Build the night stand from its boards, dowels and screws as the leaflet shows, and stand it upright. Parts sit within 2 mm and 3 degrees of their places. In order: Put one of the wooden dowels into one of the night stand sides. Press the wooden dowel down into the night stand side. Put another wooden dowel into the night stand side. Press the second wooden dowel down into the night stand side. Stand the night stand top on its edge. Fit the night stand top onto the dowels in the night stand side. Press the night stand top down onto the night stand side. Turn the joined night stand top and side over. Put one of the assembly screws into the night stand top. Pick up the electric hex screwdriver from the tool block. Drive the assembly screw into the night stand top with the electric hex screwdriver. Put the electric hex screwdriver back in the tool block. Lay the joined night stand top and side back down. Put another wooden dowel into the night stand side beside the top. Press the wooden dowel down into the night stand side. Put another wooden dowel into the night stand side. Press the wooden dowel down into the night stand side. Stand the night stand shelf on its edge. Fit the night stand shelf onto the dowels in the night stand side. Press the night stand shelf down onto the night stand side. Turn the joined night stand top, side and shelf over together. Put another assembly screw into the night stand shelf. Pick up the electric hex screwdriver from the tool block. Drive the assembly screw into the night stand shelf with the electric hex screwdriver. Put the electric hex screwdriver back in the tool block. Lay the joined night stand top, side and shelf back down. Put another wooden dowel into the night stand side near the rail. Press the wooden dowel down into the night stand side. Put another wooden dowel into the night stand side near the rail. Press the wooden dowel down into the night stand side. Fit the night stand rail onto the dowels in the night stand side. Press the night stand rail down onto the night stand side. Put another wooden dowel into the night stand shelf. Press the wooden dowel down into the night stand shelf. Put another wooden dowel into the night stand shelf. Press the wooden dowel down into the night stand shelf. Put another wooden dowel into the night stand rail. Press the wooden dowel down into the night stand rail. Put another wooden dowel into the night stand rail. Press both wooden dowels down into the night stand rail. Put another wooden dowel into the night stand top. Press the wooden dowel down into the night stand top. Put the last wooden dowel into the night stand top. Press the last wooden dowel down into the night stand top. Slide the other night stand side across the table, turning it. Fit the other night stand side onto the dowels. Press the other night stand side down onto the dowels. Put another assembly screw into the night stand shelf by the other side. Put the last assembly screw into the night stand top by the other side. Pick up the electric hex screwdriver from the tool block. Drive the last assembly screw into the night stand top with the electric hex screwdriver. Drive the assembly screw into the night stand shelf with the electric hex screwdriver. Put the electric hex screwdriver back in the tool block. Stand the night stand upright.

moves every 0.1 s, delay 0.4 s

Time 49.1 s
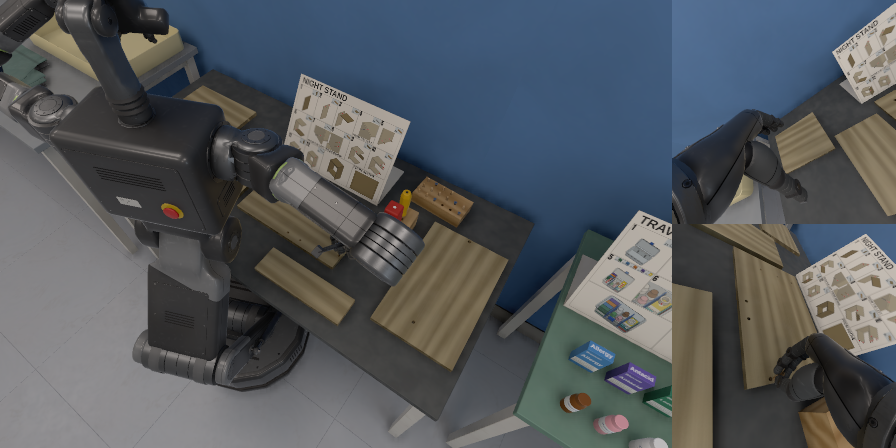C556 R500751394500600500471500596000t515541623i524554625m506555624r490541558l478542552e518640329 L359653498500600500445500417096t515512623i521394624m504394625r487393622l472396602e280640454

hold
hold
R499501500499500502500e502500502
R499502501499500503500e505501506
R500502502500500503500e505501506
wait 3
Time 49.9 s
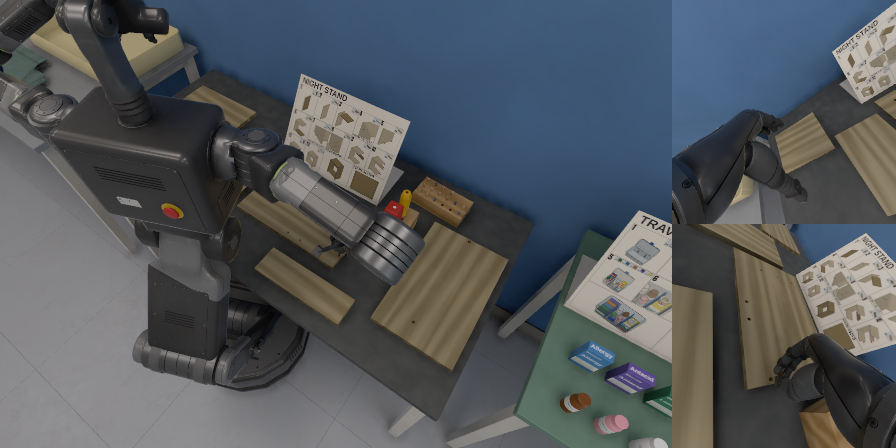C556 R500752394498600499471500596000t515541623i524554625m506555624r490541558l478542552e518640330 L359653498500600500445500417096t515512623i521394624m504394625r487393622l472396602e280640454

hold
hold
hold
R500500502497500504500
R500500502495500507500
R501500502496500506500
